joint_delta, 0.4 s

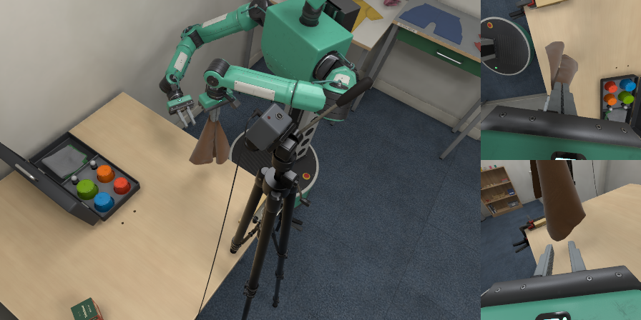R joints 42 41 -54 98 -65 46 -64, 586 -57 186, 8 95 -31, 100 -9 0, 26. L joints 123 30 -112 93 -62 85 -35, 598 133 417, 0 0 -100, 100 -2 0, 2. Torso joints 620. Base. Camera 1139 850 1418, -41 -42 -81, -80 59 11

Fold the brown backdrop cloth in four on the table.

L500500500500500500500498 B500500500
